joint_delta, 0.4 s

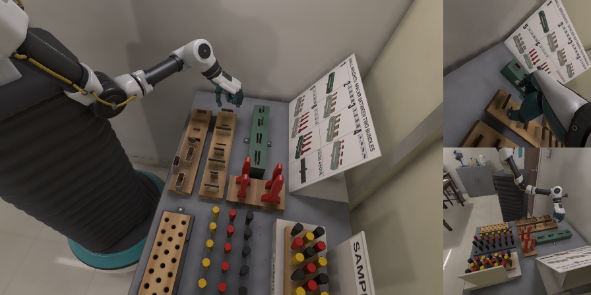R joints 19 -5 71 -40 -73 52, 512 -280 70, -11 -11 -99, 67 -74 1, 34, tips 15 13 124, 15 80 125, 6 44 74, -10 40 66, -21 39 60. Torso joints 450. Base. Camera 14 -706 704, 43 39 -81, 70 -71 3

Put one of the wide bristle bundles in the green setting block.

R515497442487496585501t500500500i500500500m500500500r500500499l501501500 B500500500
